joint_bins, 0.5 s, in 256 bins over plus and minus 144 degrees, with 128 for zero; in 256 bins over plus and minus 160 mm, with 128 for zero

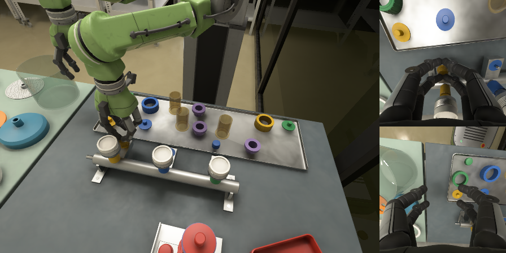R joints 15 -26 73 64 123 145 7, 436 -290 148, 0 0 -100, -19 98 0, 60, tips 18 -38 146, 18 38 146, -18 38 147, -18 -38 146. L joints -33 44 5 44 143 112 83, 563 -113 83, 3 0 -100, 6 100 0, 0, tips 19 5 147, 18 -9 147, -18 -6 146, -18 8 146. Torso joints 833. Base. Camera 852 131 518, -63 -14 -76, -27 96 4

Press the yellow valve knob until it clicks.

128 127 129 129 128 128 128 122 128 128 128 128 128 128 128 128 128 128 128 128 128 124 133 133 124 136 124 0 128 125 127 128 129 127 128 131 126 128 126 127 128 128 128 128
